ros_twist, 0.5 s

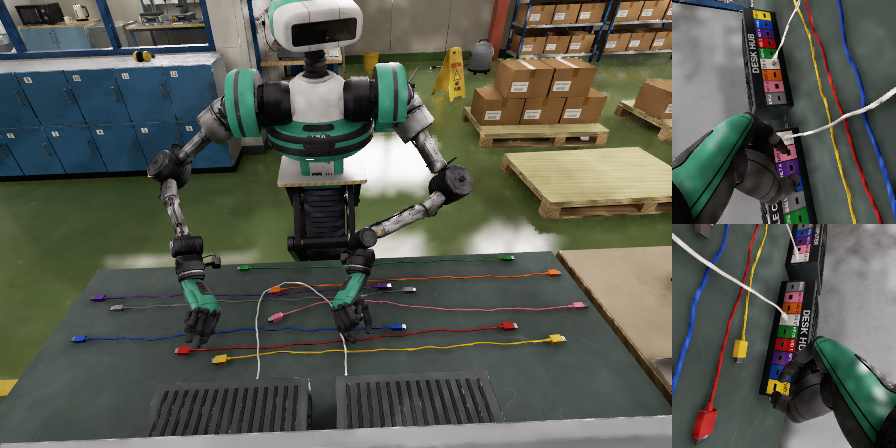R 541 -301 88, 61 -35 -71, 51 86 1, 4, tips 15 32 124, 16 61 125, 7 42 73, -10 40 65, -22 39 58. L 538 83 82, 60 38 -70, -54 84 0, 17, tips 15 -24 124, 15 -69 125, 7 -43 74, -10 -40 66, -21 -39 60. Base. Camera 1079 38 795, -81 0 -59, 2 100 -3

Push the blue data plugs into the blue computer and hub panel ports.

right_twist: {linear: {x: -0.054, y: -0.198, z: -0.015}, angular: {x: -0.01, y: -0.01, z: -0.72}}
right_gripper: {position: 0.005}
right_thumb: {thumb_x: 0.000, thumb_y: 0.000, thumb_z: 0.000}
right_index: {index_x: 0.000, index_y: 0.000, index_z: 0.000}
right_middle: {middle_x: -0.002, middle_y: 0.002, middle_z: 0.001}
right_ring: {ring_x: 0.000, ring_y: 0.000, ring_z: 0.000}
right_little: {little_x: 0.000, little_y: 0.000, little_z: 0.002}
left_twist: {linear: {x: -0.042, y: 0.044, z: -0.007}, angular: {x: 0.00, y: -0.01, z: 0.65}}
left_gripper: {position: 0.017}
left_thumb: {thumb_x: 0.000, thumb_y: 0.000, thumb_z: 0.000}
left_index: {index_x: 0.000, index_y: 0.000, index_z: 0.000}
left_middle: {middle_x: 0.000, middle_y: 0.000, middle_z: 0.000}
left_ring: {ring_x: 0.000, ring_y: 0.000, ring_z: 0.000}
left_little: {little_x: 0.000, little_y: 0.000, little_z: 0.000}
cmd_vel: {linear: {x: 0.000, y: 0.000}, angular: {z: 0.000}}
